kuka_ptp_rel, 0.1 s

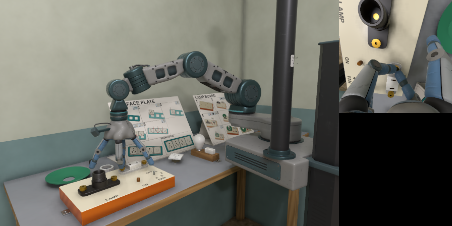R joints -13 -72 57 56 1 67 107, 273 551 74, 0 0 -100, 92 -39 0, 2, tips 0 -10 154, 101 0 154, 0 11 154, -103 0 153. Torso joints 590. Base. Camera -506 765 374, 88 -46 -15, -47 -88 -2

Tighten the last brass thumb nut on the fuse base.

PTP_REL {A1 -0.09, A2 0.15, A3 0.10, A4 -0.09, A5 -0.04, A6 0.01, A7 -0.02}
GRIP(20.6)
SET_thumb({thumb_x 0.0, thumb_y -5.2, thumb_z 1.9})
SET_index({index_x 2.7, index_y 0.0, index_z -1.7})
SET_middle({middle_x 0.0, middle_y 7.5, middle_z 3.0})
SET_ring({ring_x -2.6, ring_y 0.0, ring_z -2.7})
